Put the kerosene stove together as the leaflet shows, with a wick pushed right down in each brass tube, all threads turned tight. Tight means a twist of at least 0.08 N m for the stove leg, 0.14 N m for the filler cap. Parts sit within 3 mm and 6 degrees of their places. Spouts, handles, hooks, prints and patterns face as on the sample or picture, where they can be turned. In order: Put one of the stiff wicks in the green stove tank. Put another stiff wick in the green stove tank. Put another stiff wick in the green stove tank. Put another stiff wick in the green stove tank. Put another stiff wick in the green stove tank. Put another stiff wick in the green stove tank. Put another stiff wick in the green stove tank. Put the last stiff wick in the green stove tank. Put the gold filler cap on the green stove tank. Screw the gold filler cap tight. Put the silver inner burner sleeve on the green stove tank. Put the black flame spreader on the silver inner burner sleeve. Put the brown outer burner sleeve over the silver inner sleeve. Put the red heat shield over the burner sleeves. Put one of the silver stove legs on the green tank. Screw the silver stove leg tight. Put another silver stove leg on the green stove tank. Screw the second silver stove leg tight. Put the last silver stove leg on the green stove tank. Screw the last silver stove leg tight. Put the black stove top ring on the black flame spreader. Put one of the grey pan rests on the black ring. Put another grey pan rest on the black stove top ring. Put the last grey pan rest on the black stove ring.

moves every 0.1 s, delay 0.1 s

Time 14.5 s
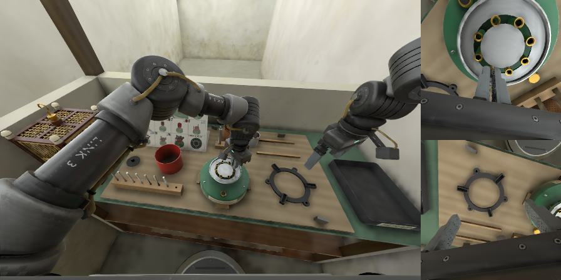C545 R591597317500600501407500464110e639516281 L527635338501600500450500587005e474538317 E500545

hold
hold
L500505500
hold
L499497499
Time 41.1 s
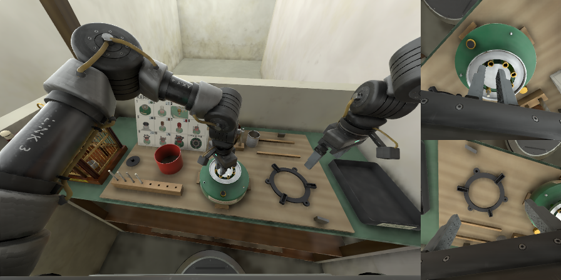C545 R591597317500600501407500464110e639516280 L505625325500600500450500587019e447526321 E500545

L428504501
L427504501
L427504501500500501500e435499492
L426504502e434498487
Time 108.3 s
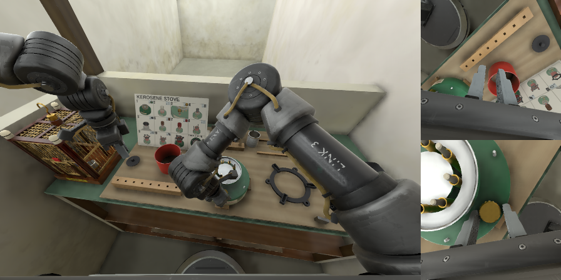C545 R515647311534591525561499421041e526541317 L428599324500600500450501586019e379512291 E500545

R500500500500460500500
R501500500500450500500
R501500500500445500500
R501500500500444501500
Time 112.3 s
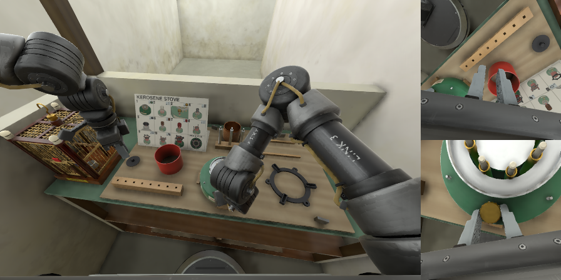C545 R515647311498591542600500506033e538543323 L428599324500600500450501586019e379512291 E500545

R500500499500554500500
R500500499500556500500
R500500499500556500500
R500500499500548500500e493502497
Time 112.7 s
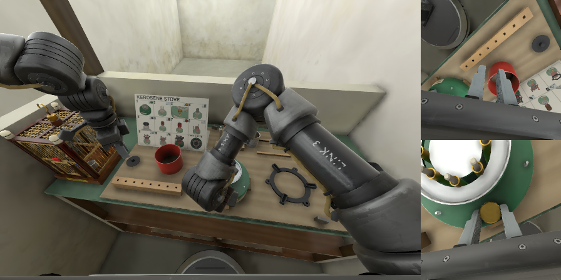C545 R515647311526591533579499439033e527542318 L428599324500600500450501586019e379512291 E500545

R499500499500537500510
R499500499500523500508
R500500499500512500500
R501500500
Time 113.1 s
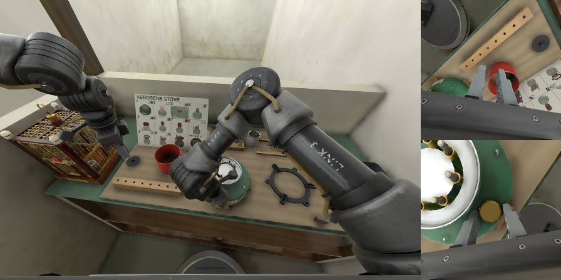C545 R515647311535591524559499419041e527543318 L428599324500600500450501586019e379512291 E500545

hold
hold
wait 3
R500500500500489500500
R500500500500476500500
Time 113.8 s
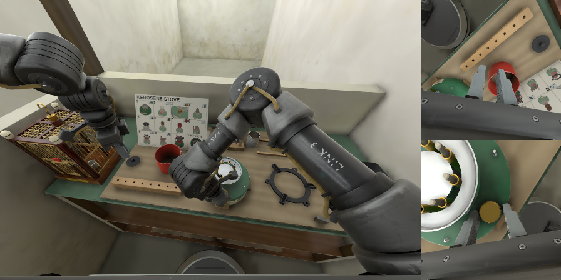C545 R515647311535591524559499419041e527543318 L428599324500600500450501586019e379512291 E500545

R500500500500460501500
R500500500500450501500
R501500500500445500500
R501500500500444500500e521500508
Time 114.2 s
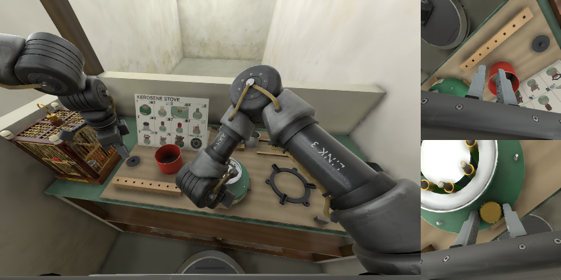C545 R515647311513591540595500470041e529542319 L428599324500600500450501586019e379512291 E500545

R500500500500446500500
R500499499500448501500
R500499499500455501500
R501499500501462501460
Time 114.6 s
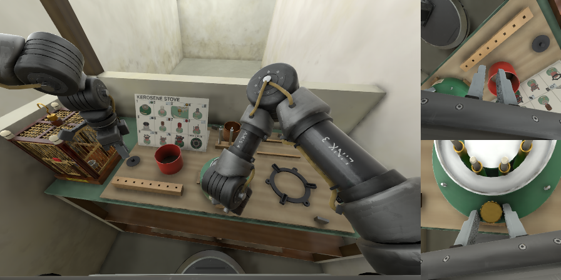C545 R515647311488591540595500530041e548545326 L428599324500600500450501586019e379512291 E500545

R500500501501475500500
R500500500500487500500
R499500500500504500500
R499500500500519500500
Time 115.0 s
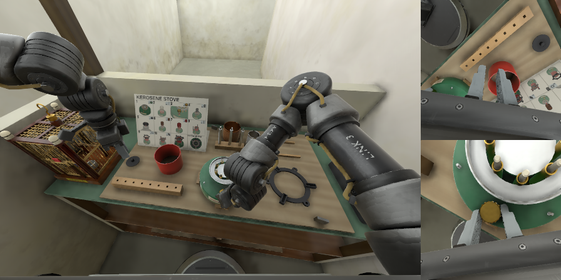C545 R515647311476591535583500556033e560549328 L428599324500600500450500587019e379512291 E500545

R499500500500533500500
R499500500500543500500
R499500500500550500500
R499501500500554500500e449489480
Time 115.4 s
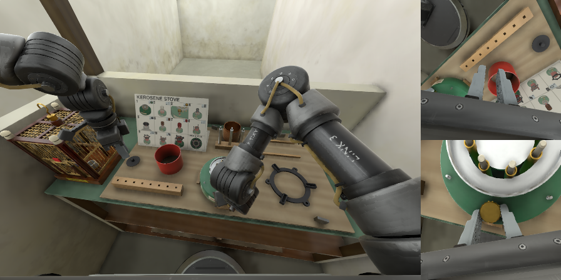C545 R515647311494591542599500515033e535543322 L428599324500600500450501586019e379512291 E500545

R500500500500556500500
R500500500500557500500
R500500500500552500500
R500500500500543500500
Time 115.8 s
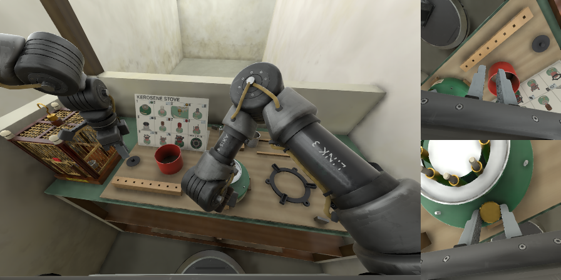C545 R515647311524591535584499445033e526542318 L428599324500600500450501586019e379512291 E500545

R500500499500530500510
R500500499500517500508
R500500499500501500500
R500500500500485500500
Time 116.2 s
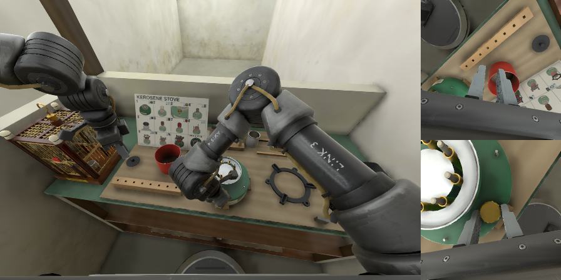C545 R515647311534591525559499419041e527543318 L428599324500600500450501587019e379512291 E500545

R500500501500469500500
R501500500500455500500e500494499
R500500500500447501500
R500500499500444501500
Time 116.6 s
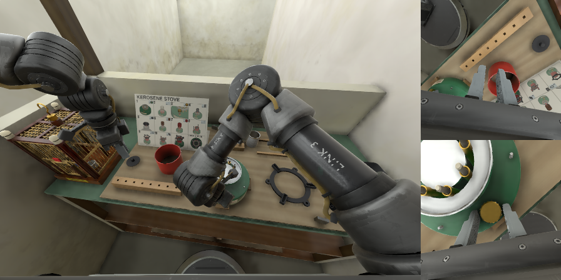C545 R515647311521591537588499452041e527541318 L428599324500600500450501586019e379512291 E500545

R500500500500445501500
R501500500500446500500
R501500500501451500500
R500500500501457500500e570514517
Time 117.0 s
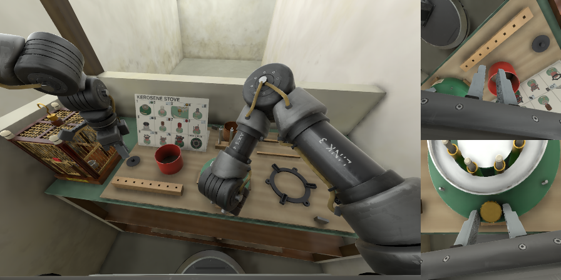C545 R515647311491591541597500522041e544544325 L428599324500600500450501586019e379512291 E500545

R500500500501468500460
R500499501500481500500
R500499500500495500500
R499499499500512500500
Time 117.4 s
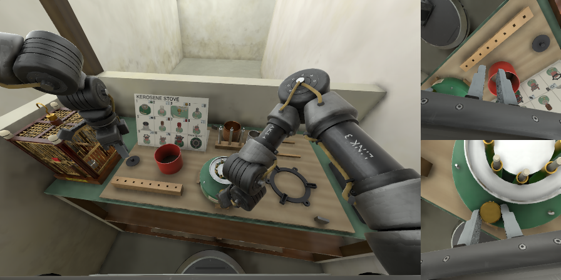C546 R515647311477591535583500556033e560548328 L428598324500600500450501587019e379512291 E500545

R499500499500526500500
R499500499500539500500
R499500499500547500500
R499500500500552500500
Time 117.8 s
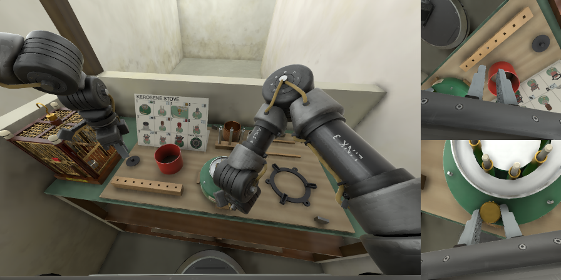C545 R515647311494591542599499515033e537542322 L428598324500600500450501586019e379512291 E500545

R500500500500555500500
R500500500500557500500
R500500500500555500500
R500500499500547500500
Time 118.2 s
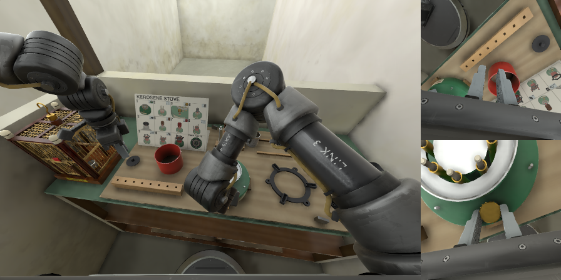C545 R515647311521591537588499453033e526541318 L428598324500600500450501586019e379512291 E500545

R500500499501537501510
R500500499501523501508e499501500
R500500499500512500500
hold
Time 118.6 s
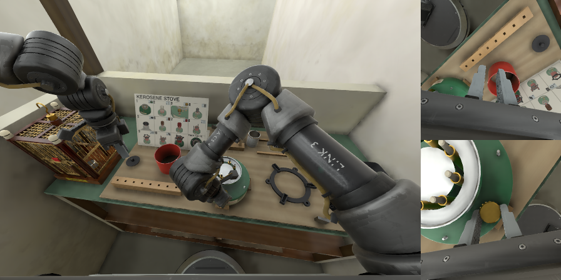C546 R515647310534591525560500420043e526542318 L428599324500600500450501587019e379512291 E500545

R500500500
hold
hold
hold
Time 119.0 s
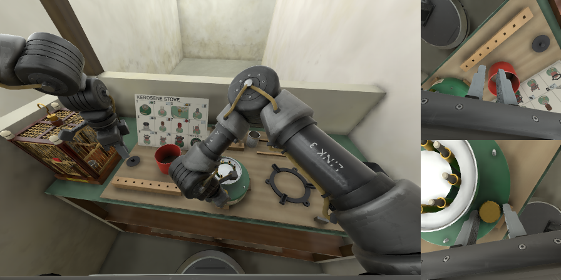C545 R515648311535591524558499419041e526542318 L428599324500600500450501586019e379512291 E500545

hold
R500500500500489500500
R500500500500476500500
R500500500500460501500
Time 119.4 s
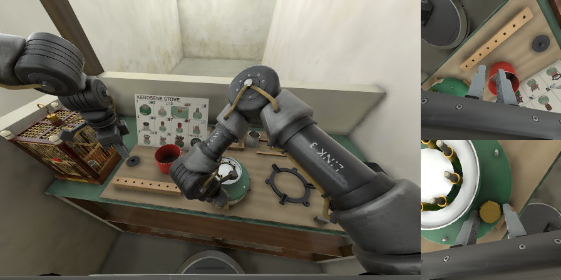C545 R515648311531591528569499427041e526542318 L428599324500600500450501586019e379512291 E500545

R500499500500450501500
R501499500500445500500
R501500500501444500500
R500500500500445500500e536505514
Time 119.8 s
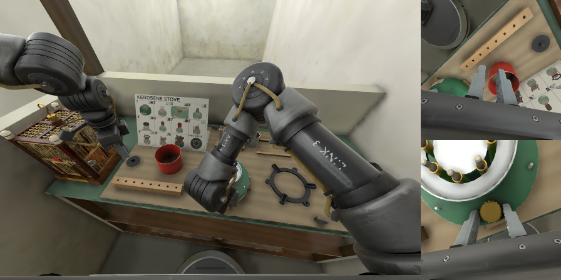C545 R515647311506591542599499488041e530542320 L428599324500600500450501586019e379512291 E500545

R500500500500448500500
R500500500500454501500
R501500500500463501460
R501500500501475501500
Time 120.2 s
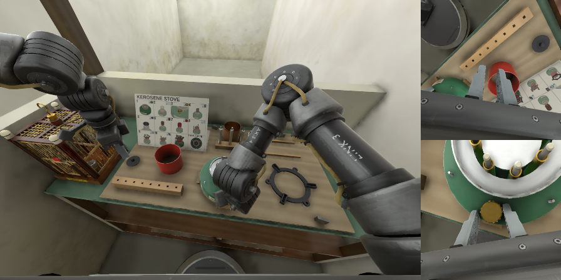C546 R515647311478591536586500551041e554546327 L428599324500600500450501587019e379512291 E500545

R500500500500487500500
R499500499500504500500
R499500500500520499500
R499500500500534499500
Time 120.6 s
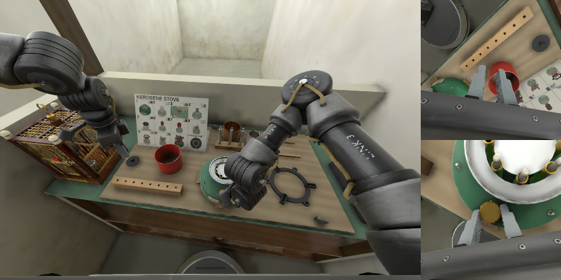C545 R515647311482591538590500543033e554546327 L428599324500600500450501587019e379512291 E500545

R499500500500543500500
R499500500500550500500e435485478
R500500500500554500500
R500500500500558500500
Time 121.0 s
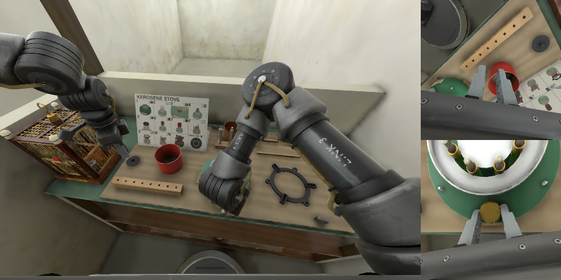C545 R515647311506591542599499489033e530541320 L428599324500600500450501586019e379512291 E500545

R500500500500559501500
R500500499500554501500
R500500499500544501500e499502500
R500500500501531500500
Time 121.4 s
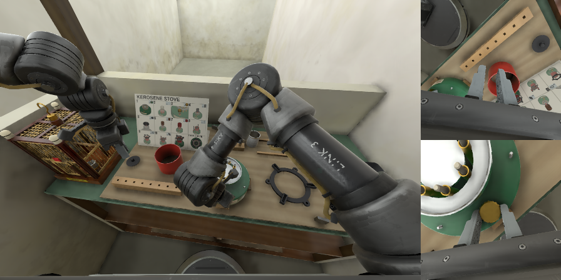C546 R515647311532591527565500424034e526542317 L428599324500600500450501586019e379512291 E500545

hold
R500500499500506500500
hold
hold
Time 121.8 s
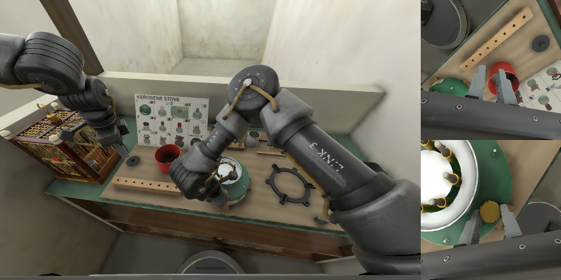C545 R515647311535591525558500419033e526542318 L428599324500600500450501587019e379512291 E500545

R501500500500500500510
R501500500500500500508
hold
hold
